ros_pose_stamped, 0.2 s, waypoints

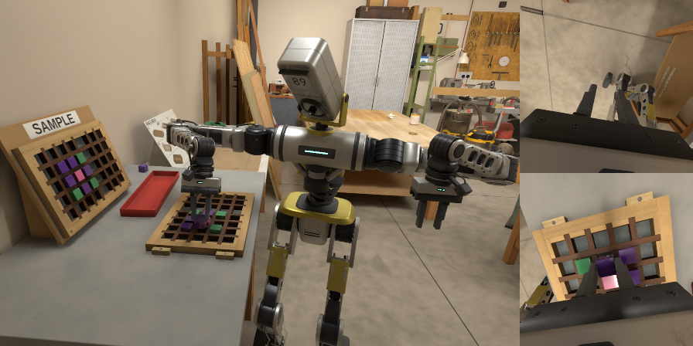R 336 -299 69, 24 6 -97, 24 -97 0, 31. L 250 330 131, 0 0 -100, 21 -98 0, 35. Base. Camera 1110 130 536, -89 -28 -35, -31 95 3
right_pose: {position: {x: 0.3363, y: -0.2991, z: 0.0693}, orientation: {x: -0.985, y: -0.122, z: -0.125, w: 0.015}}
right_gripper: {position: 0.0308}
left_pose: {position: {x: 0.2500, y: 0.3297, z: 0.1313}, orientation: {x: 0.994, y: 0.105, z: 0.000, w: 0.000}}
left_gripper: {position: 0.0348}
base: {forward: 0.0000, left: 0.0000, turn_left: 0.000}

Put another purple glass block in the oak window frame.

right_pose: {position: {x: 0.3370, y: -0.2994, z: 0.0641}, orientation: {x: -0.984, y: -0.122, z: -0.126, w: 0.014}}
right_gripper: {position: 0.0208}
left_pose: {position: {x: 0.2498, y: 0.3297, z: 0.1313}, orientation: {x: 0.994, y: 0.105, z: 0.000, w: 0.000}}
